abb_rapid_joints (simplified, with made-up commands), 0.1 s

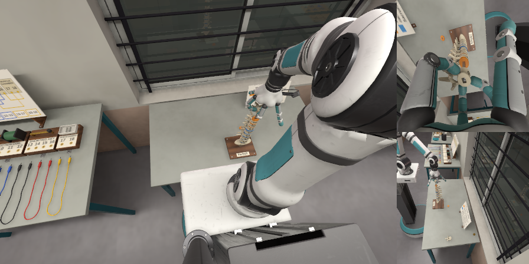R joints 26 -1 132 0 49 -138, 386 -159 387, 0 0 -100, -38 93 0, 28, tips 0 -22 133, 98 -32 141, 13 18 132, -14 18 132, -101 -33 139. Torso joints 773. Base. Camera 5 176 981, 47 -8 -88, -16 -99 0
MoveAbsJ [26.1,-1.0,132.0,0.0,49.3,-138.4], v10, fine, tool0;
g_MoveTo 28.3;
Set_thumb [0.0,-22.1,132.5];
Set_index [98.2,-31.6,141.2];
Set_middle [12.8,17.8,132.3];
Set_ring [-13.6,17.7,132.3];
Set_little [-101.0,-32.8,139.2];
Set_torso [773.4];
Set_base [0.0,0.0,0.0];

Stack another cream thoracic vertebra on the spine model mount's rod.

MoveAbsJ [26.1,1.0,133.1,0.0,46.1,-138.3], v150, fine, tool0;
g_MoveTo 13.2;
Set_thumb [0.0,-18.4,130.2];
Set_index [101.9,-32.6,138.5];
Set_middle [10.8,16.6,131.3];
Set_ring [-11.3,14.8,130.1];
Set_little [-101.0,-32.8,139.3];
Set_base [0.0,-0.1,0.0];
